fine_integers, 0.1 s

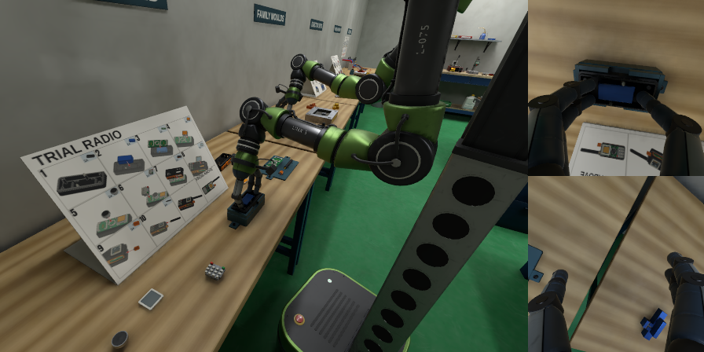R 612 -185 138, 38 12 -92, 75 -62 23, 126, tips 0 -75 146, 12 74 147, -12 74 147. L 337 293 61, 3 -10 -99, -30 95 -11, 54, tips 0 36 146, 12 -35 147, -12 -35 147. Base. Camera -66 687 478, 56 -64 -52, -73 -68 6
61221,-18526,13799,26999,13395,6127,12610,0,-7487,14558,1151,7365,14673,-1152,7365,14673,33652,29310,6116,-4709,30858,-1654,5440,0,3642,14557,1152,-3492,14661,-1151,-3523,14665,0,0,0

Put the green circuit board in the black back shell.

61225,-18545,13800,27010,13398,6123,12610,0,-7483,14560,1151,7360,14675,-1151,7360,14675,33652,29291,6373,-4714,30858,-1653,5522,0,3675,14559,1151,-3522,14666,-1152,-3539,14669,-6,5,1
